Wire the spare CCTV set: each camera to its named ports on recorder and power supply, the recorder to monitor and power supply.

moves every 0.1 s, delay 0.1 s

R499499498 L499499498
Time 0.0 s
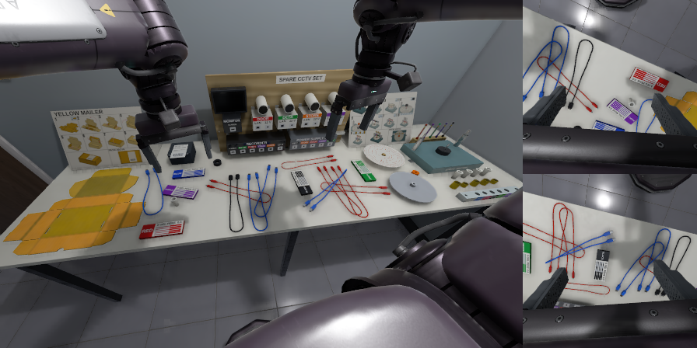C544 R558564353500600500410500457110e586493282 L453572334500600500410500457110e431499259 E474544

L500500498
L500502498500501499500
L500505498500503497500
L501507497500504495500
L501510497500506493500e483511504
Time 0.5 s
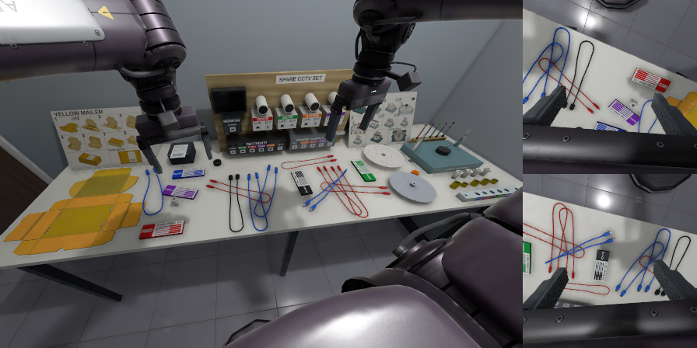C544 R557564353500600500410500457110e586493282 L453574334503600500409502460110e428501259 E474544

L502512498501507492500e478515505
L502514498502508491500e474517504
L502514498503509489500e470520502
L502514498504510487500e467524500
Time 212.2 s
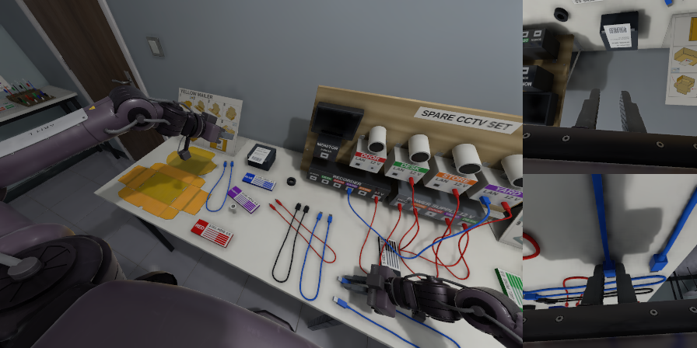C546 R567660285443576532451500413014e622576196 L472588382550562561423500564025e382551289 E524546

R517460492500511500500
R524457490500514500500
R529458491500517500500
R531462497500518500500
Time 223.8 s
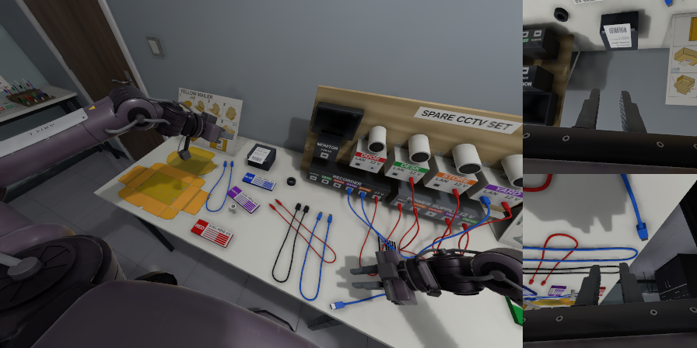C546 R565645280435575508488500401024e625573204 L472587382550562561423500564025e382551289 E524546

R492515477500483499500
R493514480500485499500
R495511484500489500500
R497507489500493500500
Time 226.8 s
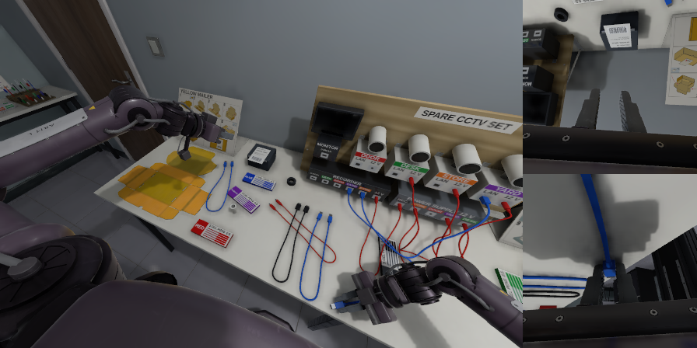C546 R557662270436576491514500401014e622581211 L472587382550562561423500564025e382550289 E524546

hold
R501495500500501501500
R502487501500502500500
R507480505500505500500
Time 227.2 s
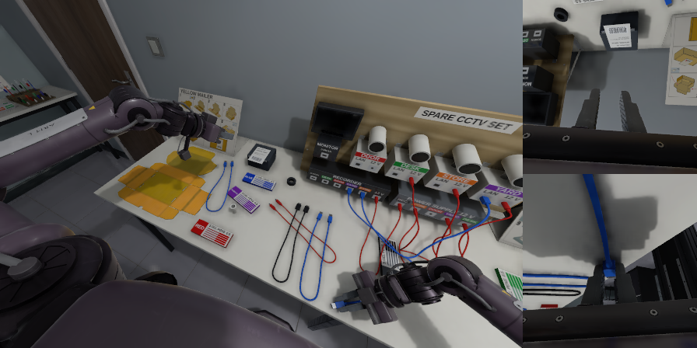C546 R557661270435576492512500401014e622580210 L472587382550562561423500564025e382550289 E524546

R513474510500511500500
R518474513500515500500
R521478515500517500500
R522482517500518500500
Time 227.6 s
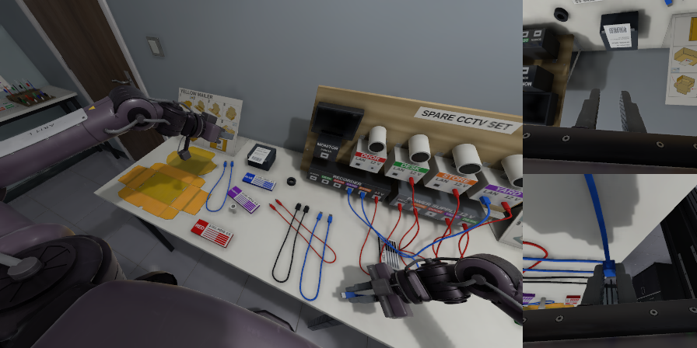C546 R565649276436576505491500400014e624573203 L472587382550562561423500564025e382551289 E524546

R523485518500518499500
R523485518500518500500
R524485518501518500500
R525485518501518499500
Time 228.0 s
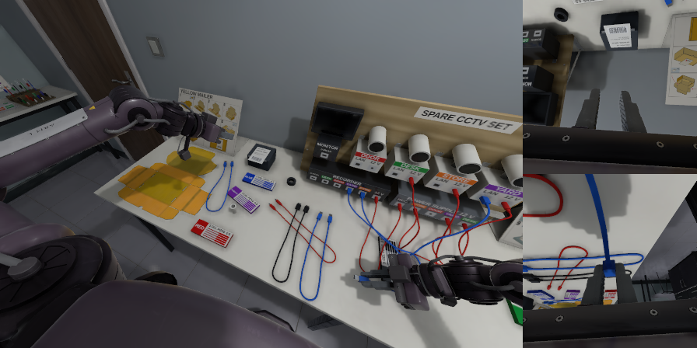C546 R575642285440577523464500407014e625568197 L472587382550562561423500564025e382550289 E524546

R526485518500518500500
R526485518500518500500
R526485519500518500500
R527486519500518500500
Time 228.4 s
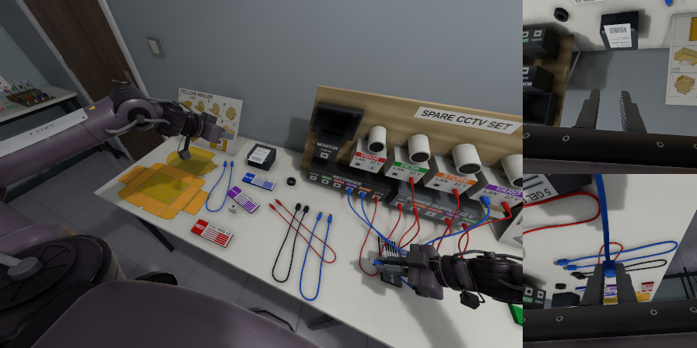C546 R587636293449577538439499421014e625564193 L472587382550562561423500564025e382551289 E524546

R527486519501518500500
R527486519501518500500
R527486519500518499500
R527486518500518499500
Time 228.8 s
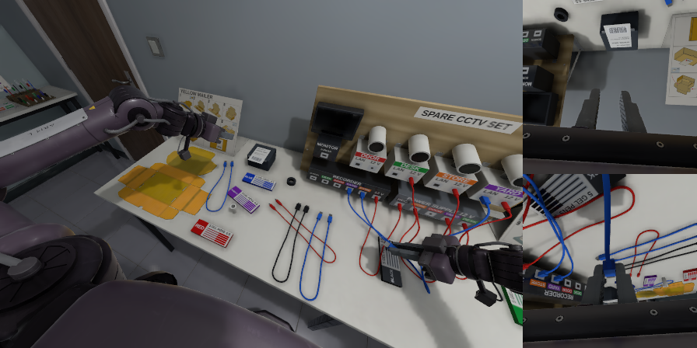C546 R600630302462577551420500441014e625562193 L472587382550562561423500564025e382551289 E524546

R526486518500518500500
R527487518500518500500e501500505
R526488519501518500500e502500509
R526488519501518500500e502503511
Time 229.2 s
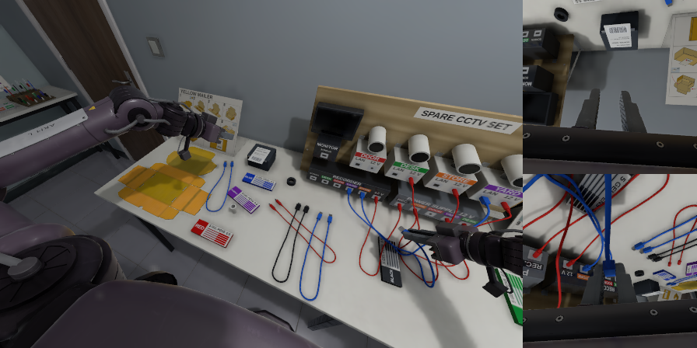C546 R612624311478577560406500465014e625562194 L472588382550562561423500564025e382551289 E524546

R526489518500518500500e501508512
R526489519500518500500e501510514
R526491519500518500500e501509518
R526491520500518499500e501509521
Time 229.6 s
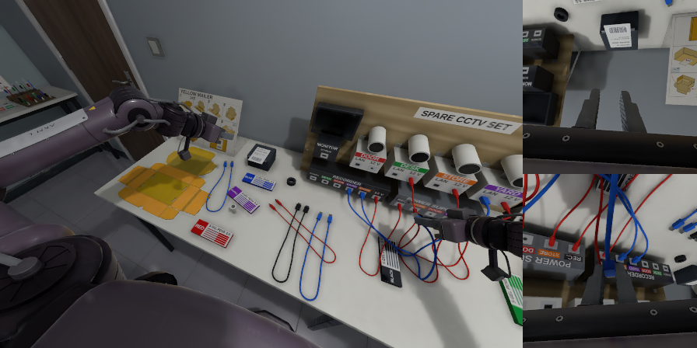C546 R624620320495577564400499493014e626565200 L472588382550562561423500564025e382550289 E524546

R526491521500518499500e501508524
R525491521500519500500
R525491521500519500500
R524492520500517499500
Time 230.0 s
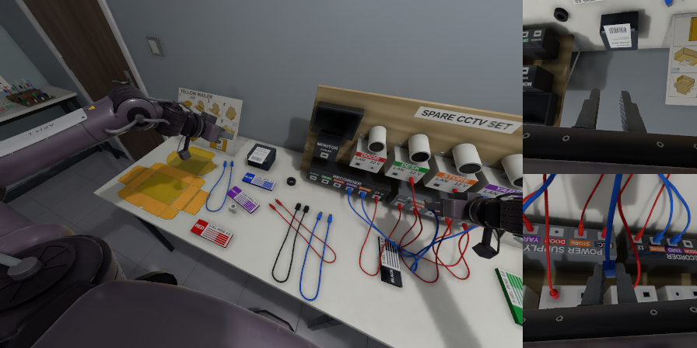C546 R635616330513577563402500521014e626568211 L472587382550562561423500563025e382550289 E524546

R523493519500515499500
R519494515500513500500
R512495510500510500500
R507496506501506499500
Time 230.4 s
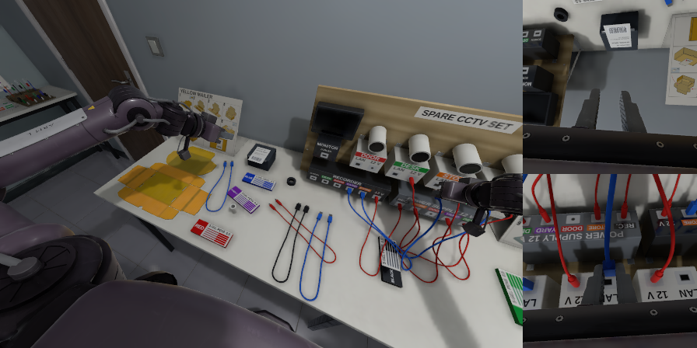C546 R644614337526577559408500540014e625570221 L472587382550562561423500564025e382550289 E524546

hold
R500499499500500500500
hold
hold
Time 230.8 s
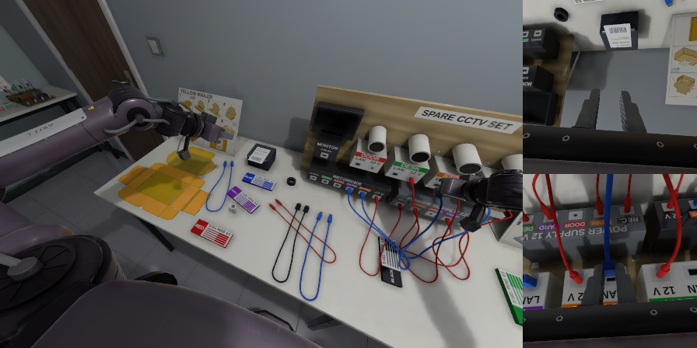C546 R644614338527577558409500542014e624570222 L472587382550562561423500564025e382550289 E524546

R501500501
R502500503501500500500
R503500505
R503499505
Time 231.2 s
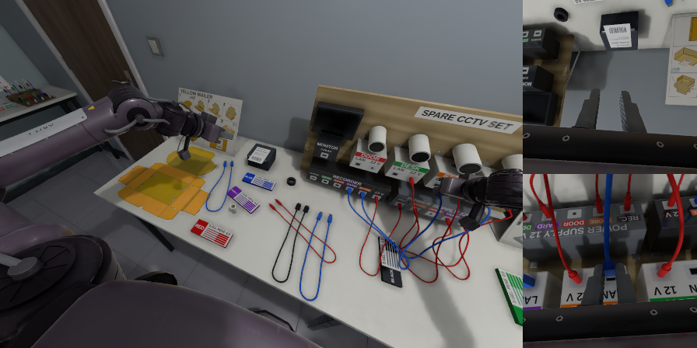C546 R645614339527576559409500542014e624570224 L472587382550562561423500564025e382550289 E524546

R503498506
R503499507
R504499508
R505499510502500499500
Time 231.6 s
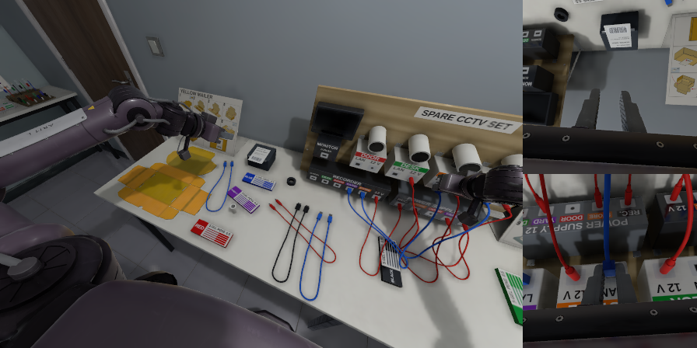C546 R647614342527577558409500542014e624570228 L472587382550562561423500564025e382550289 E524546

R505498510
R505497511503500499500
R506497512504501499500
R505496511
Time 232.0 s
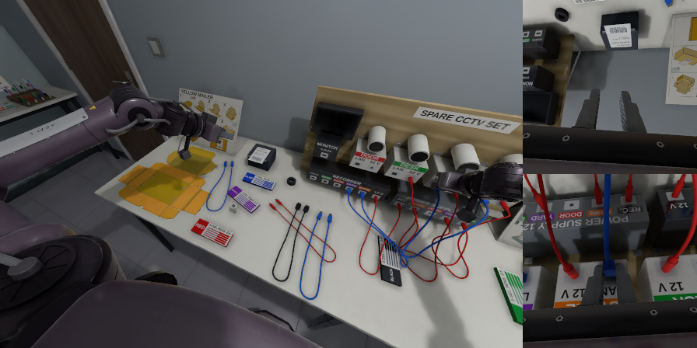C546 R648614345527576559409500541014e624571230 L473587383550562561423500564025e383551291 E524546

hold
R505496510504500498500
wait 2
R503498504502500499500
R501499500501500500514
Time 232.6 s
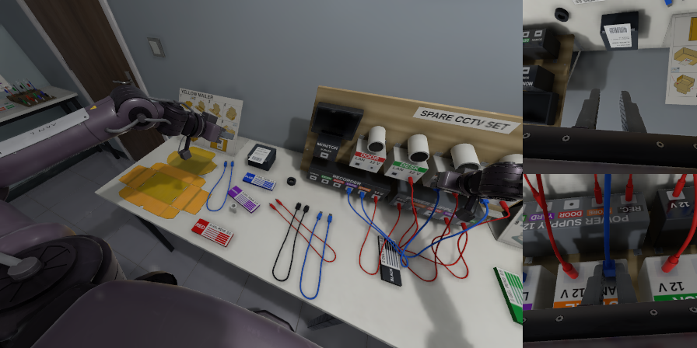C546 R648614345527576559409501542014e624571231 L473587383550562561423500564025e383551291 E524546

R500499499
hold
hold
hold
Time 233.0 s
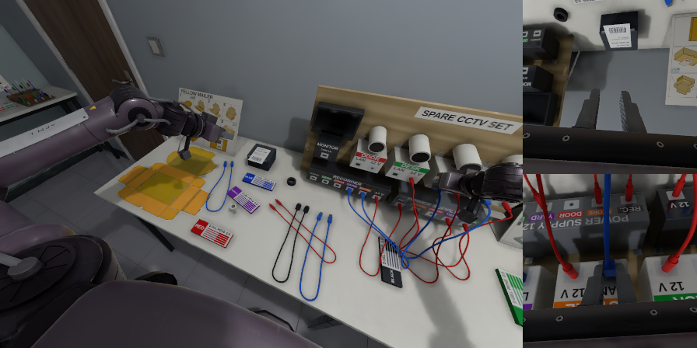C546 R648614343527576559409500542022e623571228 L472587382550562561423500564025e382551289 E524546

R499499498500500500500
hold
R497492495
R493486492
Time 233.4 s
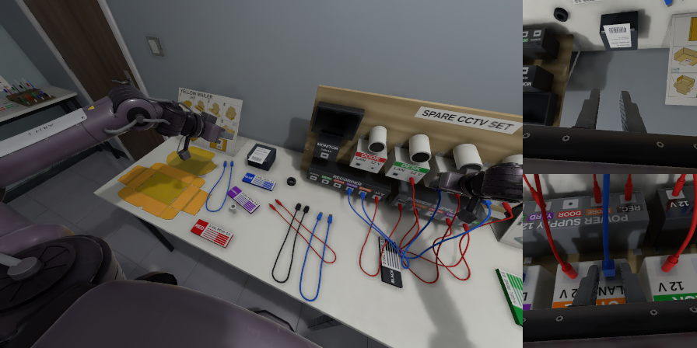C546 R647614343527576559409500542028e623571228 L472587382550562561423500564025e382550289 E524546

R484485488
R473490485
R462499486500501500500
R455507489500502500496e499504499
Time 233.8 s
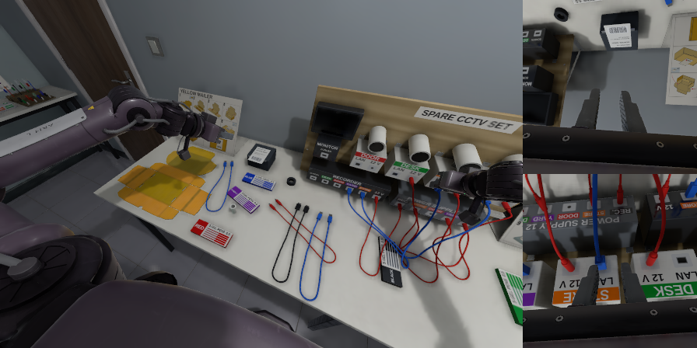C546 R638608338528576559409501542028e624570223 L472587382550562561423500564025e382550289 E524546

R452514493500502500500e497507505
R452517496499502500500e495510512
R452520498499502501500
R453520500500502501500
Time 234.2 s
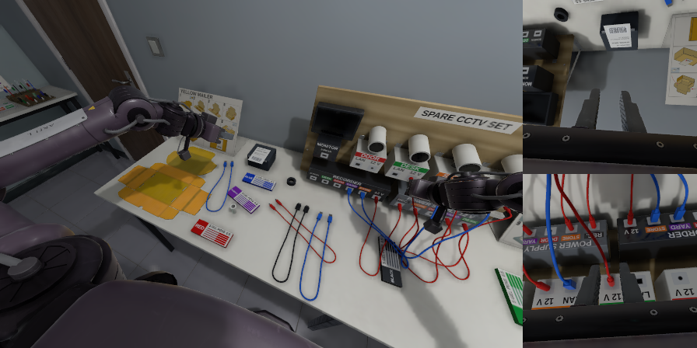C546 R620614336530576558411501545024e623573225 L472588382550562561423500564025e382550289 E524546

R454522501500502500500
R455523501500503500500
R455524503500503500500
R456526503499502500500e481516527
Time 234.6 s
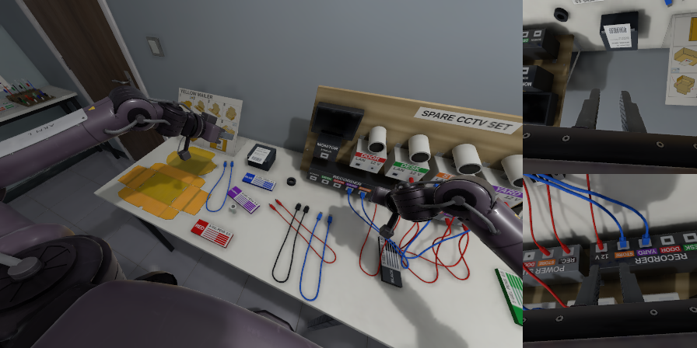C546 R596625337532576556413500549024e616582237 L472588382550562561423500564025e382550289 E524546

R458527504499502501500e480515525
R459527504500502501500e479516522
R459529504e478516519
R461530504500501500500e477515518
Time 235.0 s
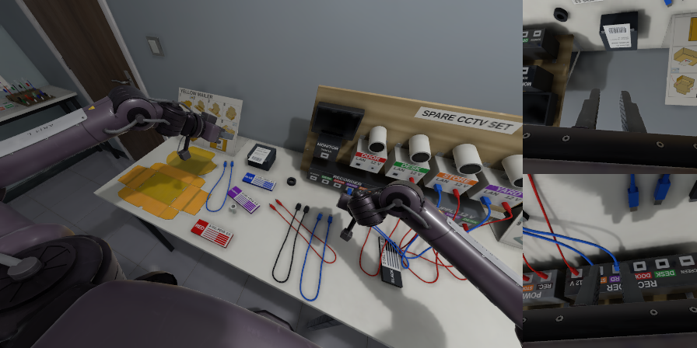C546 R577638339533577555414500551024e607589247 L472587382550562561423500563025e382550289 E524546

R464528503500502500500e478512516
R468526503e481508514
R476519502e486504511
R485511501
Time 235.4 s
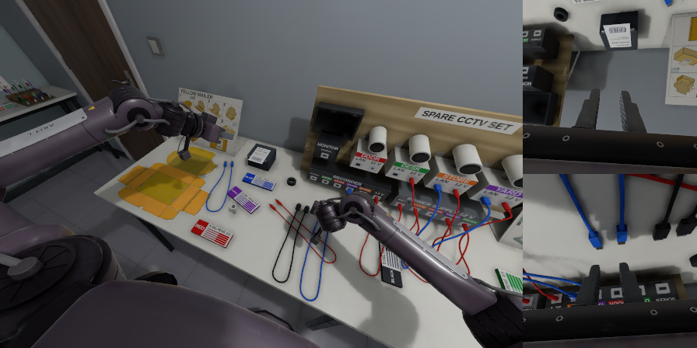C546 R563649341534577554415501553024e600593252 L472588382550562561423500564025e382550289 E524546

R494505500
R499501499
hold
hold
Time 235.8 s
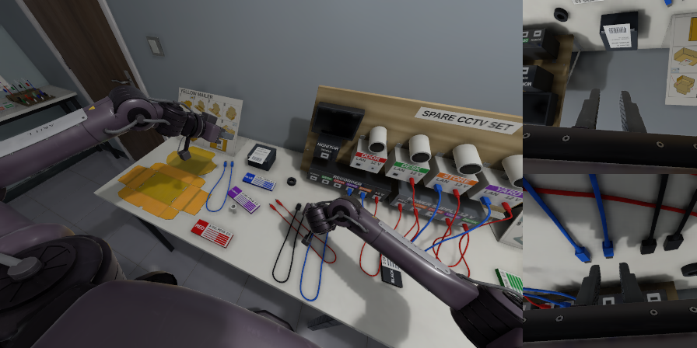C546 R559653342534577554415500553024e598594254 L472588382550562561423500564025e382550289 E524546

hold
hold
R502505501
R504512504
R504515504
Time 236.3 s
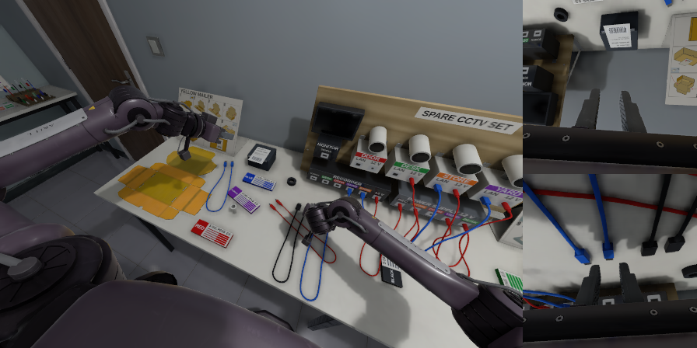C546 R560656343534577554415500553024e598593254 L472588382550562561423500564025e383550289 E524546

R503514503
R502512501500500501500
R501510500
R501506499
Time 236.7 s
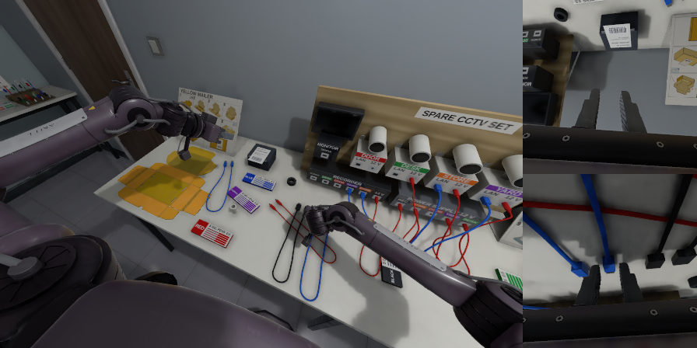C546 R561662344534577554415500553024e598592255 L472588382550562561423500564025e382550289 E524546

hold
hold
R500499499500500500476
hold
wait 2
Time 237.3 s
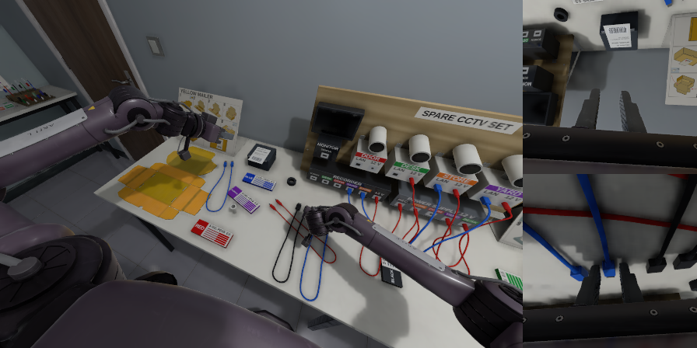C546 R561662345534577554415500553017e598592255 L472588382550562561423500564025e382550289 E524546

hold
hold
R500498498
R500491499
R501483502e499497504
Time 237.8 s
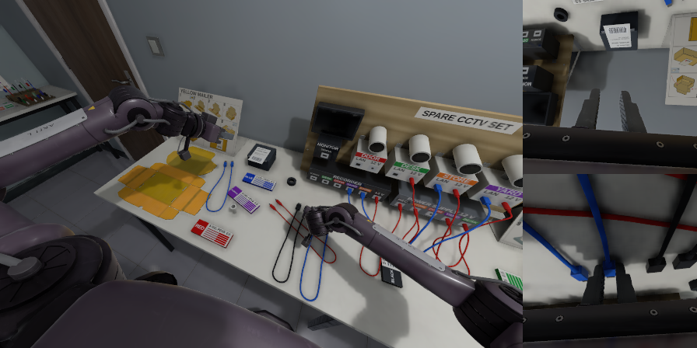C546 R561661344534577554415500553014e598592255 L472588382550562561423500564025e382550289 E524546

R503476509500499500500
R506472519500497500500
R510474531500496500500
R512478541501495500500
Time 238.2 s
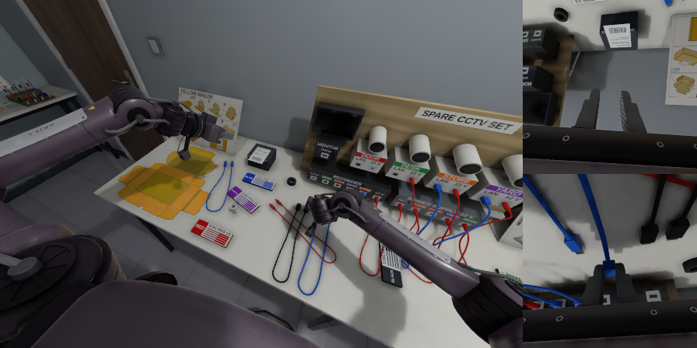C546 R564650354532577555413500550014e597588259 L472587382550562561423500564025e382550289 E524546

R512487543501495500500e491481520
R511495539501495500500e489482519
R508502527501495499500
R505505516
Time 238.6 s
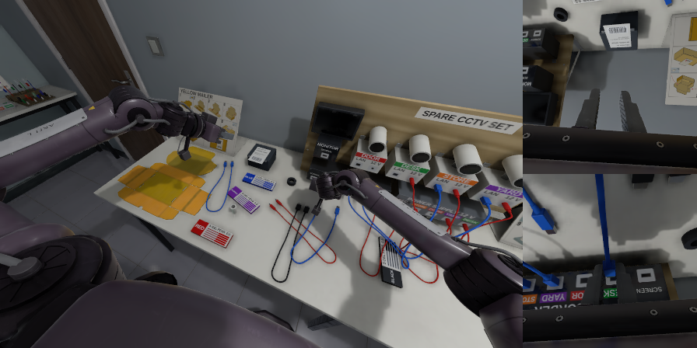C546 R568648370528577557410501543014e593582266 L472588382550562561423500564025e382550288 E524546

R503504506501499500500
R501501501
hold
hold
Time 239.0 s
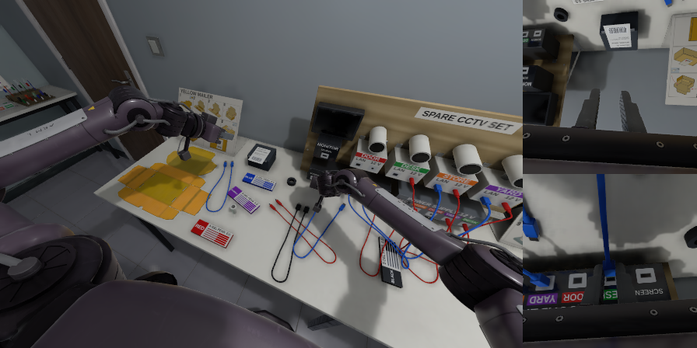C546 R569649372527577558409500542014e592582267 L472588382550562561423500564025e382550288 E524546

hold
hold
R501499498
R501499497
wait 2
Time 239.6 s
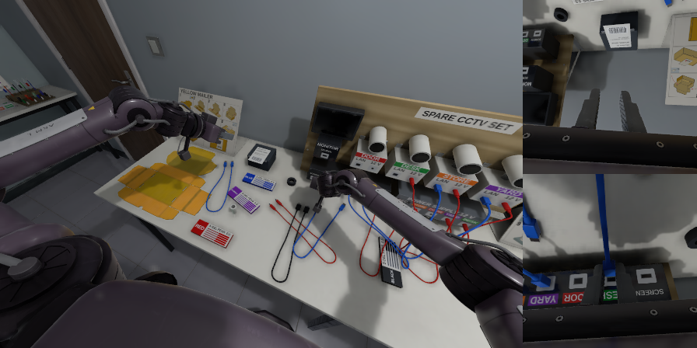C546 R569649372527577558409500542014e593582266 L472588382550562561423500564025e382550288 E524546

hold
R501499501
R502499503
R503499504
R504499505
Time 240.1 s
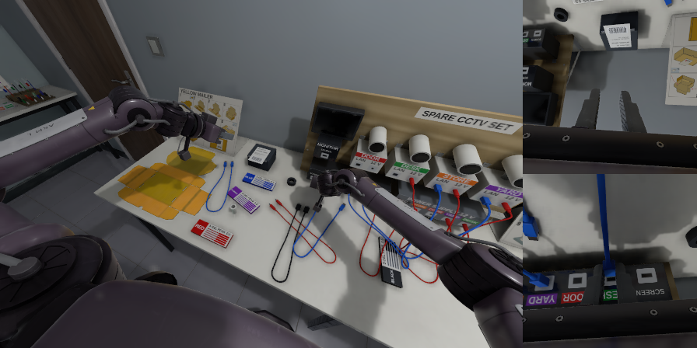C546 R569649373527577558409500542014e592582267 L472588382550562561423500564025e382550288 E524546

R504499506
R504499507
R504498507501499500500
R505498508502500500500
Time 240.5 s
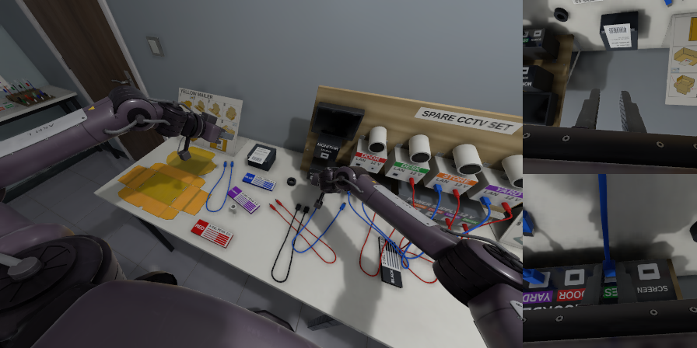C546 R571649377527576558409500542014e591581269 L472588382550562561423500564025e382550289 E524546

R505498509502500499500
R505497509503500499500
R505496509
R505496508503501499500
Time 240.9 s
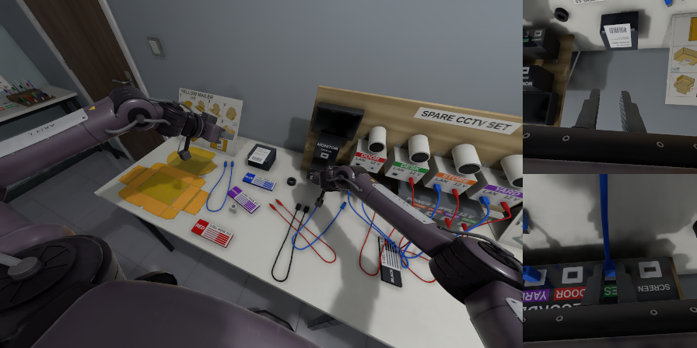C546 R572649379527576559409500541014e589581270 L473588382550562561423500564025e383551290 E524546

hold
hold
hold
R503497503502500500500
R501498499501500500514
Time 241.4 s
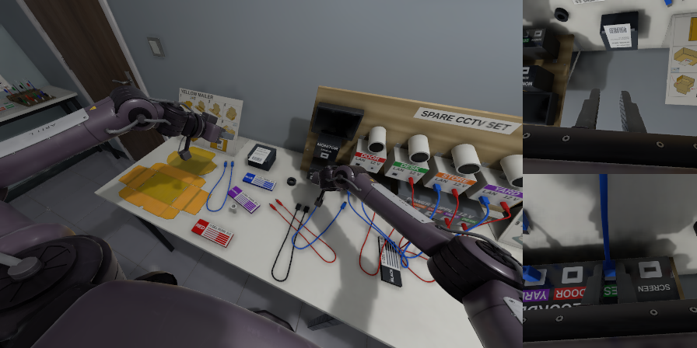C546 R572649380528576559409501542014e589581271 L473588382550562561423500564025e383551290 E524546

R500499498
hold
hold
hold
